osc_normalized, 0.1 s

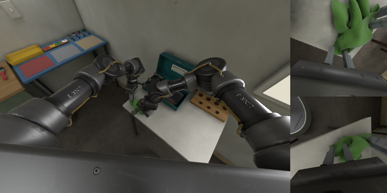R 461 61 22, 22 27 -94, 61 71 35, 27. L 569 145 20, -28 6 -96, -92 25 29, 27. Base. Head 5 55. Camera 122 6 692, 57 5 -82, 9 -100 0

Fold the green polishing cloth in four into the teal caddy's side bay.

[-0.001, 0.001, -0.004, 0.000, 0.000, 0.000, 0.56, 0.000, -0.002, -0.005, 0.000, 0.000, 0.000, 0.51, 0.000, 0.000, 0.000, 0.000, 0.000]
